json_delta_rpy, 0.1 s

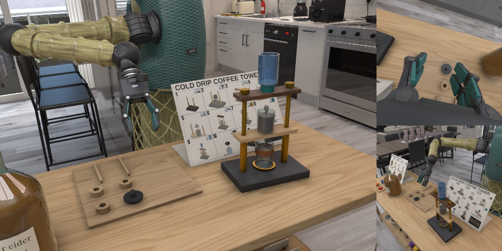R 698 -528 213, 59 -15 -79, -24 -97 0, 65. Camera 1494 -894 571, -77 51 -38, 57 82 -5

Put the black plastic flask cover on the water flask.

{"arm": {"position": {"x": -0.2, "y": -13.1, "z": -22.2}}}
